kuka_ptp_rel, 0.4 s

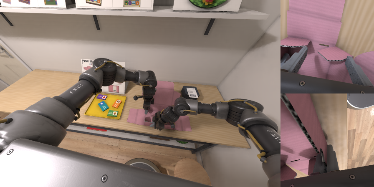R joints 68 21 -103 102 -46 -15 68, 419 -13 29, -3 46 -89, -100 -4 1, 3. L joints 84 2 -109 77 -70 -3 77, 530 42 75, 2 0 -100, 100 2 2, 85. Torso joints 808. Base. Head 11 49. Camera 126 15 701, 65 13 -75, 19 -98 0

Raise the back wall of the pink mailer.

R: GRIP(0.0)
L: PTP_REL {A1 -0.32, A2 1.17, A3 1.23, A4 6.63, A5 -1.33, A6 -2.72, A7 5.00}
L: GRIP(84.2)
